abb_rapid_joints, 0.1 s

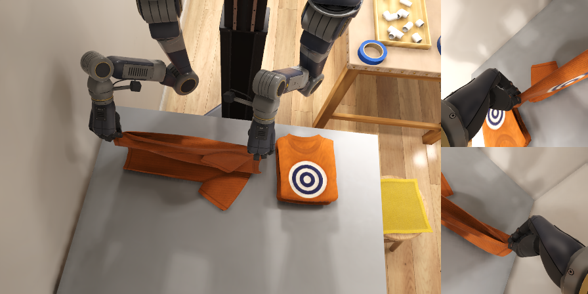R joints -13 7 62 126 18 -107 -41, 328 -352 963, -9 0 -100, 100 0 -9, 0, tips 16 40 124, 22 52 126, 3 47 125, -13 47 122, -28 49 110. L joints -28 -1 -9 130 -19 -102 29, 329 75 963, -9 0 -100, -100 0 9, 0, tips 15 -37 125, 22 -50 126, 4 -52 127, -13 -47 122, -28 -49 109. Torso joints 654. Base. Camera 716 38 1890, -38 -6 -92, -13 99 -1
T_ROB_R: MoveAbsJ [-12.9,7.3,61.8,125.8,18.2,-106.9,-41.3], vmax, fine, tool0;
T_ROB_R: g_MoveTo 0.0;
T_ROB_R: Set_thumb [16.0,40.1,124.4];
T_ROB_R: Set_index [22.4,51.5,126.1];
T_ROB_R: Set_middle [3.5,47.3,124.6];
T_ROB_R: Set_ring [-12.6,47.2,121.7];
T_ROB_R: Set_little [-28.0,49.1,109.5];
T_ROB_L: MoveAbsJ [-28.4,-1.3,-9.1,130.3,-19.3,-101.9,29.0], vmax, fine, tool0;
T_ROB_L: g_MoveTo 0.0;
T_ROB_L: Set_thumb [15.0,-36.6,125.2];
T_ROB_L: Set_index [21.8,-50.5,125.7];
T_ROB_L: Set_middle [4.4,-51.9,126.9];
T_ROB_L: Set_ring [-12.8,-47.5,121.5];
T_ROB_L: Set_little [-28.1,-48.9,109.5];
Set_torso [653.9];
Set_base [0.0,0.0,0.0];

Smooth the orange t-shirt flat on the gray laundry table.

T_ROB_R: MoveAbsJ [-14.9,9.6,63.2,124.8,15.9,-106.9,-42.2], vmax, fine, tool0;
T_ROB_R: g_MoveTo 0.4;
T_ROB_R: Set_thumb [22.0,84.1,96.7];
T_ROB_R: Set_index [17.1,22.9,110.5];
T_ROB_R: Set_middle [5.4,36.3,117.3];
T_ROB_R: Set_ring [-12.6,47.4,121.7];
T_ROB_R: Set_little [-27.9,49.5,109.5];
T_ROB_L: MoveAbsJ [-27.8,0.0,-8.5,129.3,-18.5,-101.9,28.1], vmax, fine, tool0;
T_ROB_L: Set_thumb [21.9,-84.3,96.9];
T_ROB_L: Set_index [17.3,-22.4,111.0];
T_ROB_L: Set_middle [5.3,-36.2,118.0];
T_ROB_L: Set_ring [-12.8,-48.2,121.5];
T_ROB_L: Set_little [-28.0,-48.9,109.5];
Set_base [0.0,-0.1,0.0];
